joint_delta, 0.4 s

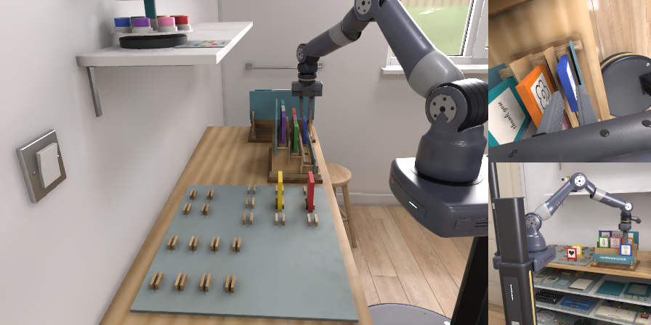R joints 65 57 57 0 66 -148, 309 -529 182, 0 1 -100, -99 13 0, 20. Torso joints 591. Base. Camera 595 812 581, -3 -91 -40, -100 5 -2

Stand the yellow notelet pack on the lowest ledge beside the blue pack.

R479437606500458520508 B500500500
